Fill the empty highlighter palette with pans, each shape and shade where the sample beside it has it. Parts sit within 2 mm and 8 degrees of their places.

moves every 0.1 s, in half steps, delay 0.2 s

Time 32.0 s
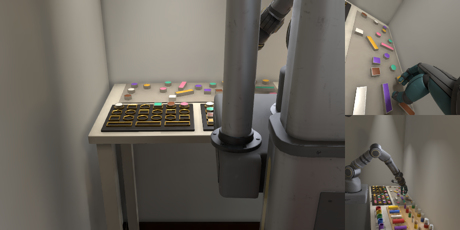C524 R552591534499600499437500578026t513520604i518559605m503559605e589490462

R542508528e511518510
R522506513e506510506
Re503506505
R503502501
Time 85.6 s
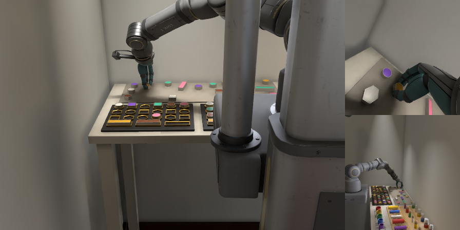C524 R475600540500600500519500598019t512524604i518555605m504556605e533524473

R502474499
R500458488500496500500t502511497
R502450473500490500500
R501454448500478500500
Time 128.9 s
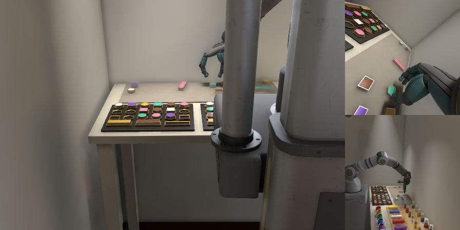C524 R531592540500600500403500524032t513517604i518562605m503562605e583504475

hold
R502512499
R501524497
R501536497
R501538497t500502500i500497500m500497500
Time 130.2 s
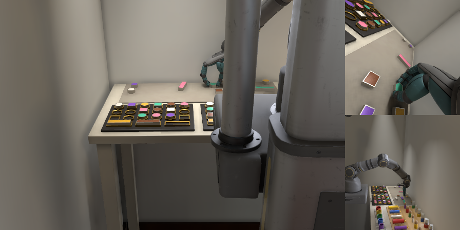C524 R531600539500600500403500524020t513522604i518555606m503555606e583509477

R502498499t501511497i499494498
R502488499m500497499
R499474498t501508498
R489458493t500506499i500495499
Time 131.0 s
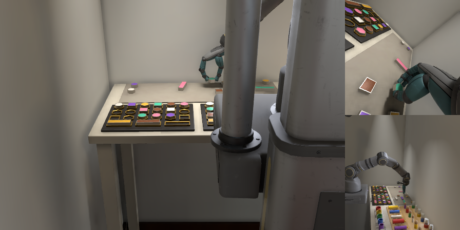C524 R529594538500600500403500523019t513522604i518554605m503554605e583505475

R386492419498488501500
R383496416501488502500
R380498416501488502500
R380500413500488500500
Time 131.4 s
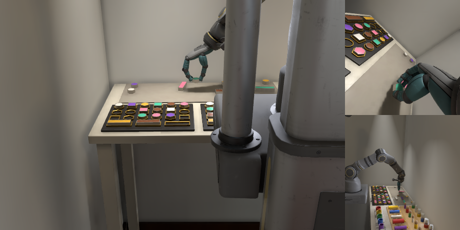C524 R513591527500600500402500518019t513522604i518554605m503554605e578500473

R379498414498488501500
R380498413498488501500
R379498414500488500500
R380498413500488500500
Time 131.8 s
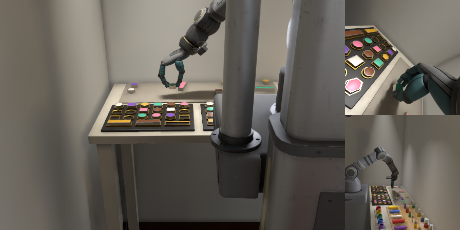C524 R494591513500600500401500512019t513522604i518554605m503554605e569497472

R380498413500488500500
R382498415501488502500
R384500418501490502500
R398502426501490502500
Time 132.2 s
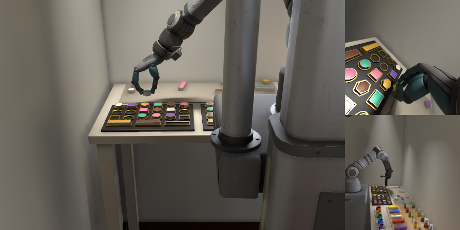C524 R475591500500600500400500505019t513522604i518554605m503554605e556496470

R415506439498492501500
R443510459
R467514476
R487516489501498502500
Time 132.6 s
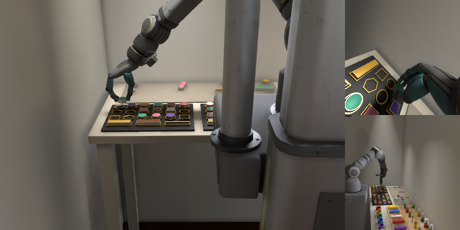C524 R459592488500600500400500500019t513522604i518554605m503554605e544497467

R495514496
R500510500
hold
hold
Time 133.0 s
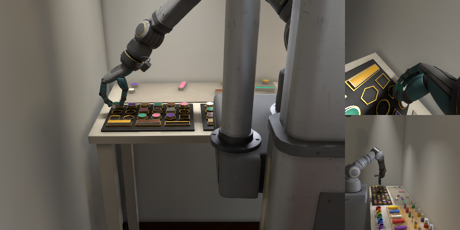C524 R456594486500600500400500499019t513522604i518554605m503554605e540499467

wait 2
R503504501500498500500
R503510501500496500500
R503516501
R503518501t500505499i500497499m500498499
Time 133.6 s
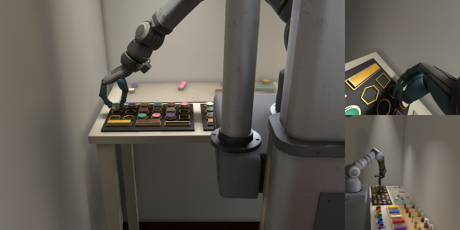C524 R456595486499600500400499499019t513522604i518554605m503554605e540500467

R503514501t500502500i500499500m500499500
R503510501t500499500i500501500m500501500
Rt500499500m500502500
Rt500498500i500502500m500502500
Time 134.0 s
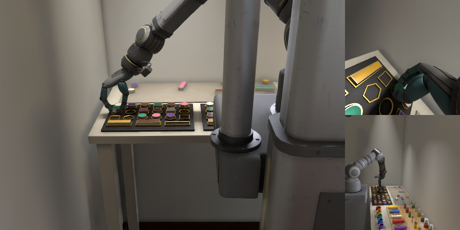C524 R457598486499600500400499497019t513522604i518554605m503554605e540502468

Rt500498500i500503500m500503500
Rm500502500
Rt500499500i500502500m500503500
Ri500502500
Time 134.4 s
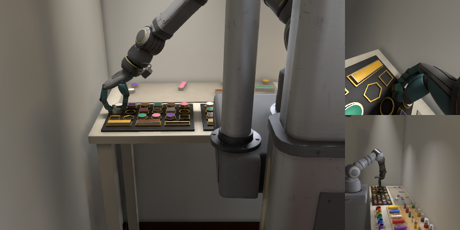C524 R457599486499600500400499497023t513520604i518556605m503556605e540502469

hold
R500488500
R504478502
R512464512
R525456527500504500500t500501500
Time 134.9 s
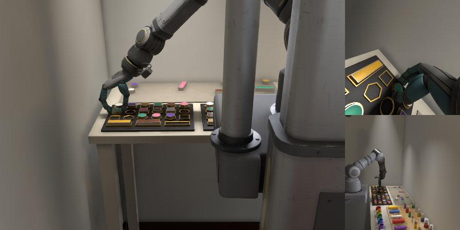C524 R457598486499600500400499497027t512519604i518559605m503559605e540502469

R549462550500508500500
R570472575500512500500
R589484594500514500500
R599492604499516498500
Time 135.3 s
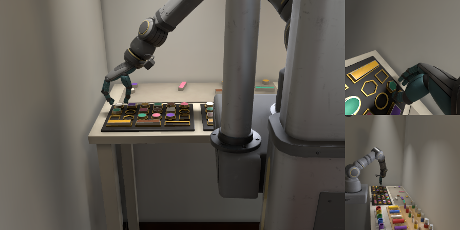C524 R460593490499600500400499499027t513520604i518559605m503559605e543499468

R604496608499516498500e559504521
R607498609500516500500e555508518
R606498611500516500500e553512519
R608500610500516500500
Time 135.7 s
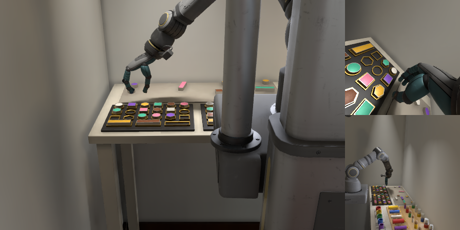C524 R474591505500600500400500507026t513520604i518559605m503559605e553498471

R606500611500518500500
R604500608500516500500
R595502597500516500500
R582502584500514500500
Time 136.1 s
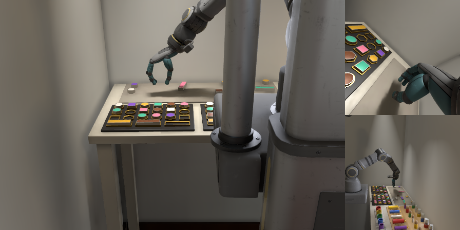C524 R490591522500600500401500516026t513520604i518559605m503559605e562501474

R559506560
R537508538502506499500
R518506519
R507506508
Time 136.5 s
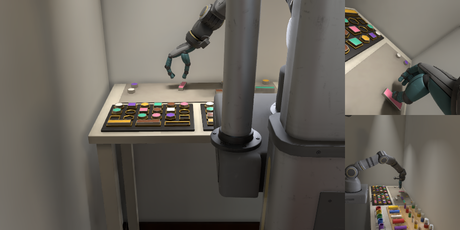C524 R503591536500600499403500523026t513520604i518559605m503559605e567505477

R504502502
hold
hold
R502512499
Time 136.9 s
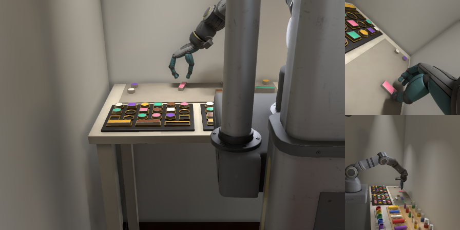C524 R505593539500600500403500524026t513520604i518559605m503559605e567506478

R502524499
R502534499
R502536499t500502500i500497500m501497500
R502532499t500504500i500495500m501495500
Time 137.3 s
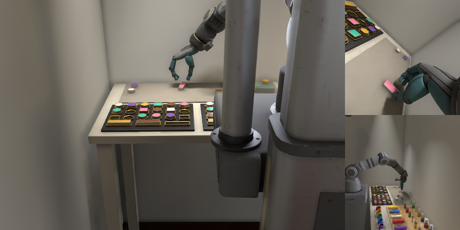C524 R506595539500600500403500524026t513520604i518559605m503559605e567507478

R502522499t500504500
Rt500504500i500495500m500495500
Rt500504500i500495500m500495500
Ri500495500m500495500
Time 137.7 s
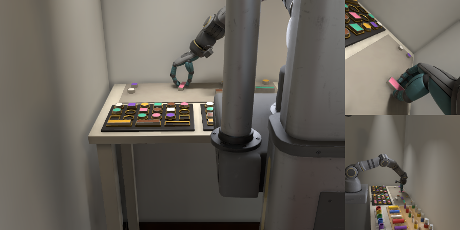C524 R506600539500600500403500524019t513523604i518555605m504555605e567511479

R500500500t500499500i500495500m500495500
Rt500503499i500498499m500499499
Rt501508497i499496498m500499498
R503498501t501513496i499495497m500499498
R502488499i499495498m500498499
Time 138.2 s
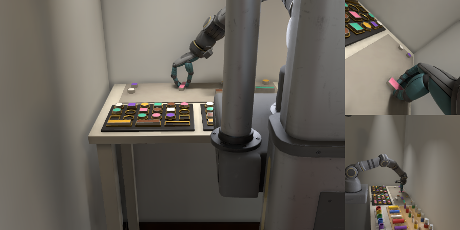C524 R505600539500600500403500524014t513524605i518551606m504551606e567511480

R502474499500502500500t501510497i500494498m500497499
R501458490500506500500t501509498
R499450479500512500500m500496499
R498456457500522500500
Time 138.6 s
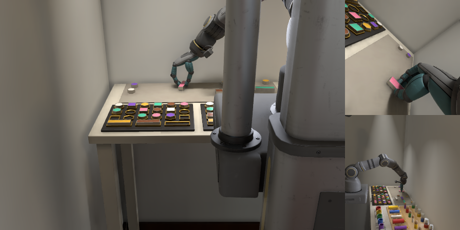C524 R506599539500600500403500524013t513526604i517552605m504552605e567510479

R494468436498532501500
R494484420498540501500
R494492413498546501500
R494498408499548498500
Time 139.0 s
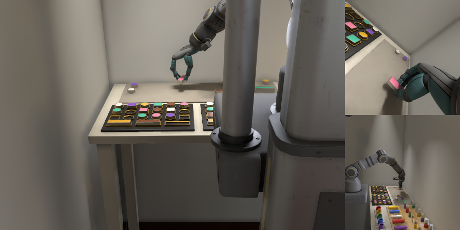C524 R505592534500600500406500534013t513526604i518552605m504552605e568501475

R493498406499550498500
R495500405499550498500
R496500407500550500500
R496500407500548500500
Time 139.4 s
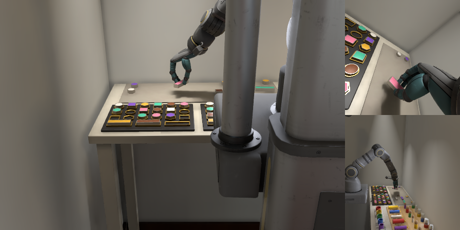C524 R504591520500600500417500556013t513526604i518552605m504552605e565490467

R496498407500548500500
R494498408500550500500e449466435
R495498410500550500500
R497500409499550498500
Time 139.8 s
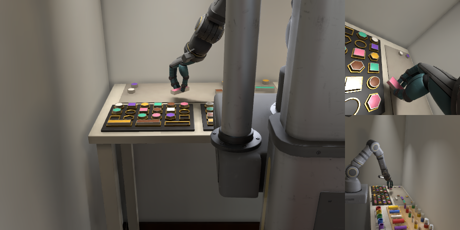C524 R503591505500600500435500576013t513526604i518552605m504552605e558482457

R497500409499550498500
R496500407499550498500
R496500407500550500500
R496500407500548500500
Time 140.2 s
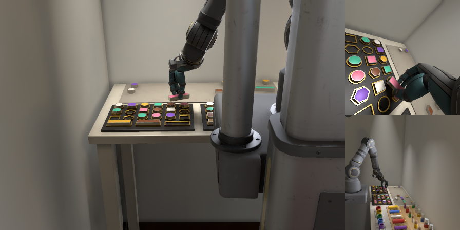C524 R501591491500600500459500591013t513526604i518552605m504552605e551478447

R495500410499548498500
R498504419499542498500
R498506434499536498500
R500512453497524499500
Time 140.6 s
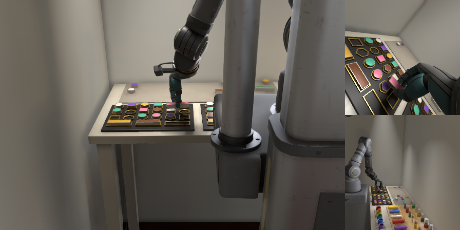C524 R500591476500600500484500599013t513526604i518552605m503552605e546477442

R499514475498514501500
R500516488
R500516496500502500500
hold
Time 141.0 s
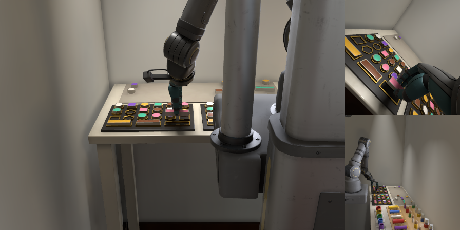C524 R500593467500600499500501600013t513526604i518552605m503552605e543478441

R503506501
hold
hold
hold
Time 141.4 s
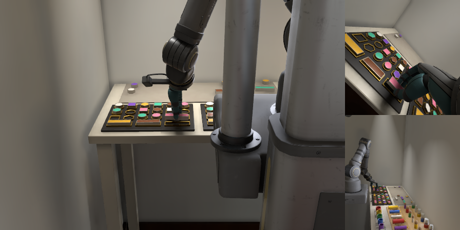C524 R500595467500600500501500600013t513526604i518552605m503552605e541479443

R502506503500498500500
R504512502
R504516502
R504518502500498500500t500507498i500495499m500497499
R501514502t500502500i500498500m500499500
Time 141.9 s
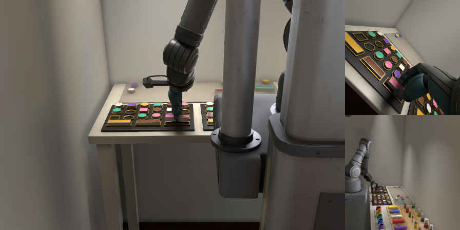C524 R500596467500600500501500600013t513526604i518552605m504552605e540480443

R501510502t500499500i500501500m500501500
Rt500499500i500501500m500501500
Rt500498500i500502500m500502500
Ri500502500m500502500
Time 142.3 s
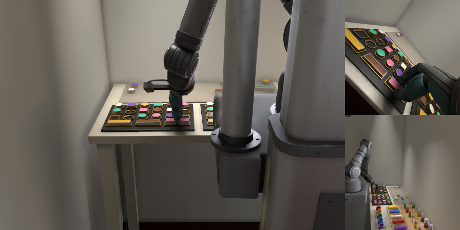C524 R500598467500600500500500600015t513525604i518552605m503552606e539481445

Rm500502500
Ri500502500m500503500
hold
Rt500499500
R503490501
R504478502i500501500
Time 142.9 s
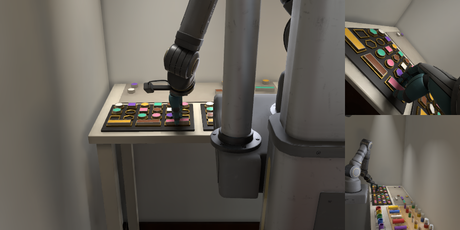C524 R500599467500600500500500600019t513523604i518555605m503556606e538482445

R510464513
R519456528t500497500i500503500m500502500
R536462556500498500500t500494500i500506500m500505500
R551472581
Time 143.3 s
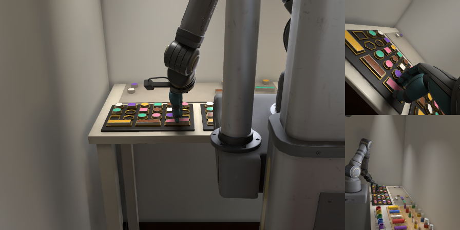C524 R500596467500600500500500600021t513523604i518556605m503557606e540480444

R563486602
R572494613500496500500
R575496618
R578498619501496502500
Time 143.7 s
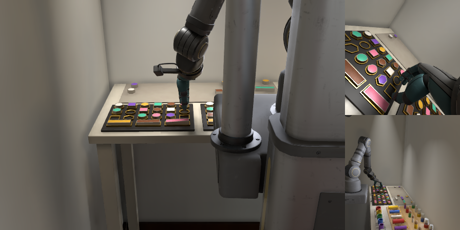C524 R507591478500600499499501600031t512517604i518562605m503561606e548476442

R578498619
R578500619500496500500
R575500618
R574500616
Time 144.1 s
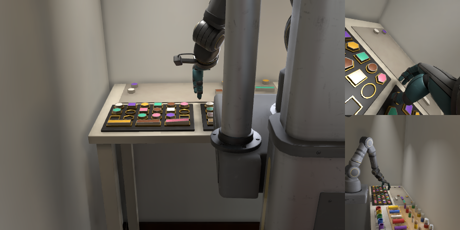C524 R518591496500600499497500600032t512517604i518562605m503562606e553476446

R568500606503498501500
R560502592503498501500
R544504567
R527508542500498500500
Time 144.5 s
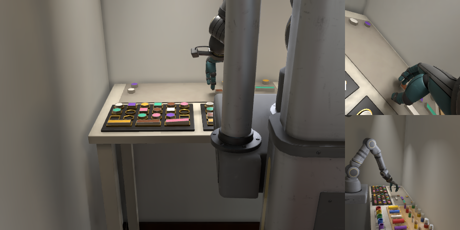C524 R529591515500600499495501600032t512517604i518562605m503562606e557479452

hold
R505506509
hold
hold
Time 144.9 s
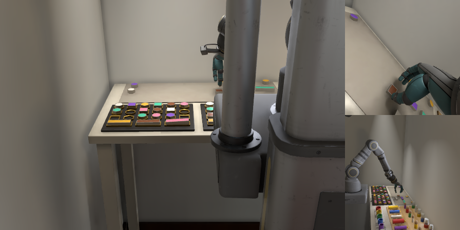C524 R534592523500600500494500600032t512517604i518562605m503562606e558481456

hold
hold
R502510499
R503522498500502500500
R502534499
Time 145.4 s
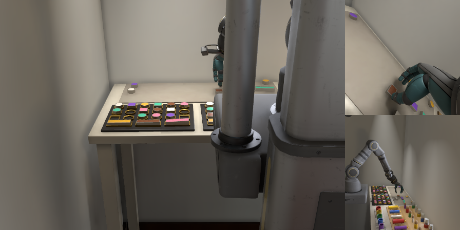C524 R535593524500600500494500600032t512517604i518562605m503562606e559482457

R502536499t500503500i499497500m500496500
R502532499t500505500i499495500m500494500
R500522500i500495500
Rt500505500i500495500m500494500
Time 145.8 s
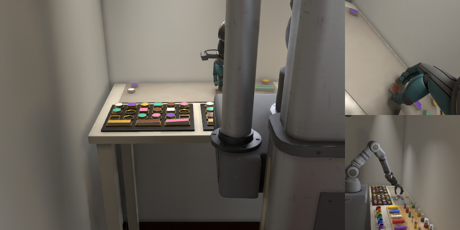C524 R535597523500600500495500600031t512517604i518562605m503561606e559484460

R500506500t500504500i500495500m500494500
Rt500504500i500495500m500494500
Rt501500500i500498500m500498499
Rt501504499i500497499m500498498
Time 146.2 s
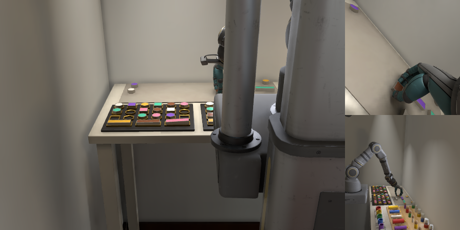C524 R535600523500600500495500600020t513522605i518556606m503555606e560486462

Rt501509498i500495498m500497498
R502498499t501512497i500494498m500496499
R502488499m500496499
R499474498t500512497i500493498m500495498
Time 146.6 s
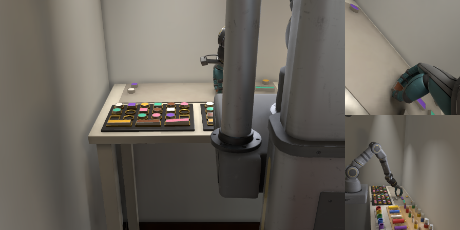C524 R535600523500600500495500600019t513522605i518554605m503554605e560486462

R492460495501496502500t500511497
R481452488501488502500
R461458477500476500500
R439470464500464500500
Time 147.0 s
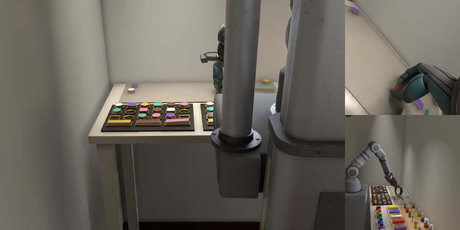C524 R534597523500600500495500600018t513523604i518554605m503553605e559484460

R424484455500456500500
R414492449500452500500
R412496446500450500500
R410498447500448500500
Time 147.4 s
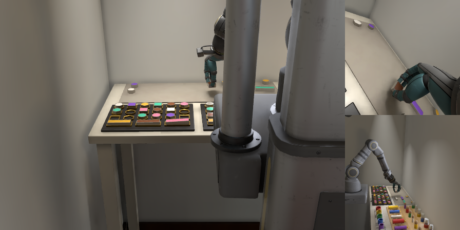C524 R526592518500600500479500598018t513523604i518554605m503553605e559481455

R410498447500448500500
R410500447500448500500
R410498447498448501500
R410498447498448501500
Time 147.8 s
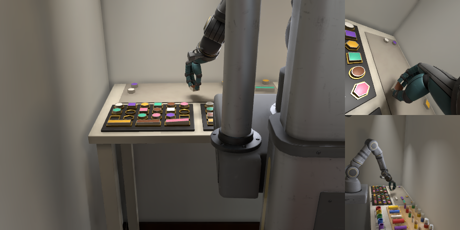C524 R512591510500600500453500588018t513523604i518554605m503553605e558481455

R410498447498448501500
R409500445500448500500
R409498445501448502500
R409498445501448502500
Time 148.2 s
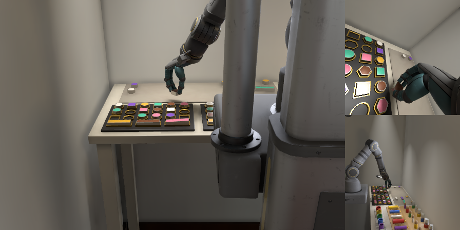C524 R498591501500600500430500571018t513523604i518554605m503553605e556482456

R410498447501448502500
R412500446498448501500
R410498447498448501500
R410498447500448500500
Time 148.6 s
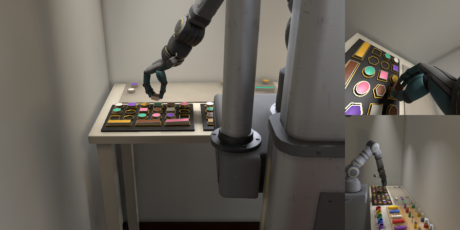C524 R483591493500600500413500549018t513523604i518554605m503553605e552484458

R410498447500448500500
R413500447500450500500
R423502453500456500500
R437506461500464500500e460530507
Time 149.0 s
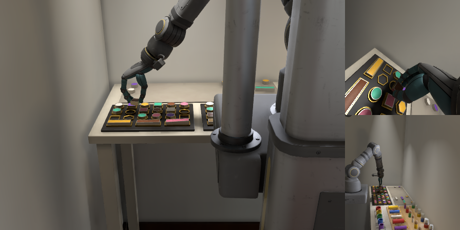C524 R469591484500600500403500522018t513523604i518554605m503553605e546488460

R459510473501474502500e471524506
R477514486
R490514494
R496514498498498501500
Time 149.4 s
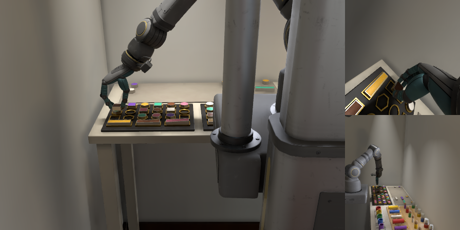C524 R458592477501600500400501501018t513523604i518554605m503553605e540493461

R500510500
hold
R503502501
hold
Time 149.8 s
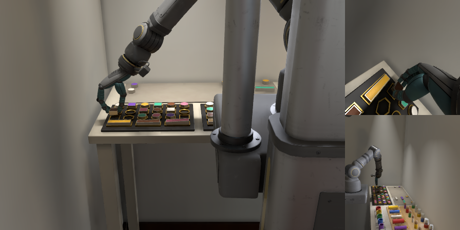C524 R456595476500600500400500498018t513523604i518554605m503553605e538495462

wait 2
R501504502
R499510503
R499516503
R501518502500498500500t500509498i499495499m501497499
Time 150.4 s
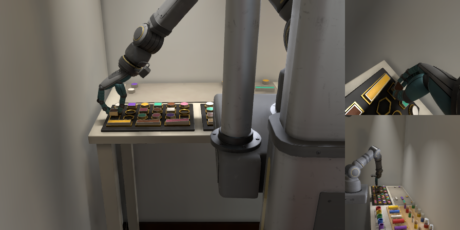C524 R457595476500600500400500498018t513523604i518554605m503553605e538496463

R501514502t500503500i500498500m500499500
Rt500499500i500501500m500501500
R500504500t500499500i500501500
Rt500498500i500502500m500502500
